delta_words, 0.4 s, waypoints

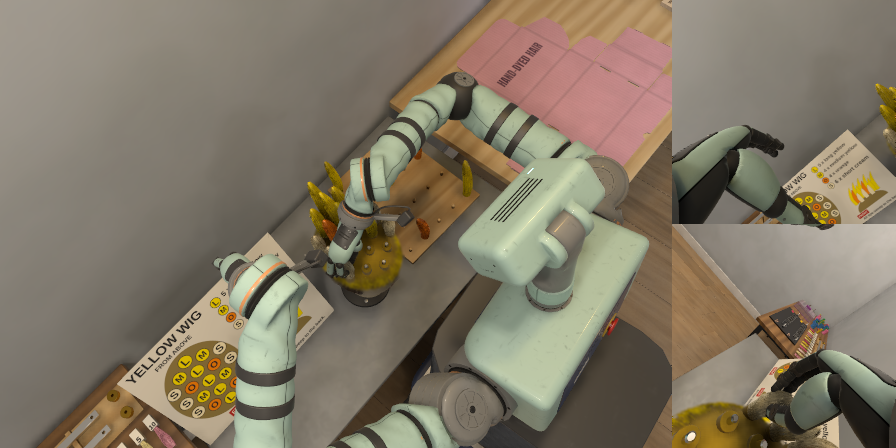R -95 971 351, -2 100 -3, -65 -4 -76, 12, tips 12 28 104, 20 51 105, 6 55 105. L -216 762 250, 0 100 0, 79 0 -61, 81, tips 13 10 103, 18 -89 104, 3 -90 105. Base. Camera 1302, -11 91 41, 99 12 0

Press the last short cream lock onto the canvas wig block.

R down 17 away 1 tipaway 0 close 12t503522491i498491497m499487495 L left 1 tipaway 0 B500500500
